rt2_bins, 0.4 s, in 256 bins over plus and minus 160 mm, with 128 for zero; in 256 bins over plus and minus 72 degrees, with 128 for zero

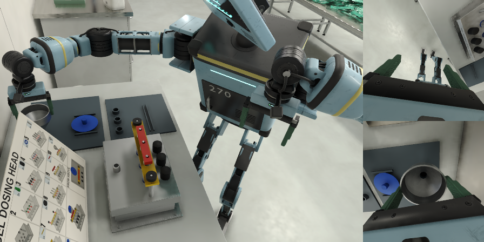R 550 -594 925, 1 1 -100, 82 -57 1, 103. L 361 175 1122, -1 0 -100, 0 -100 0, 110. Base. Camera 964 227 1612, -67 -34 -65, -51 85 8

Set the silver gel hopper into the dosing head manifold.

0 128 140 185 128 128 128 37 128 128 128 128 128 128 0 128 128 128
